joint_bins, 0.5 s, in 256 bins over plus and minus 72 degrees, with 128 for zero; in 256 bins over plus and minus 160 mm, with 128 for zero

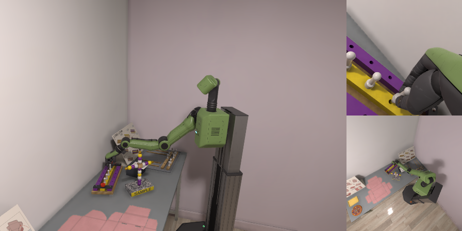R joints 42 5 55 -58 0, 715 -215 82, 3 -6 -100, 100 -6 4, 0, tips 15 38 124, 16 57 125, 7 45 63, -10 43 55. Torso joints 736. Base. Camera 566 1262 895, -20 -94 -26, -98 19 6

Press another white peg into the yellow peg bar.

127 128 127 131 128 0 128 128 128 128 128 128 128 128 128 128 128 128 128 128 128 128
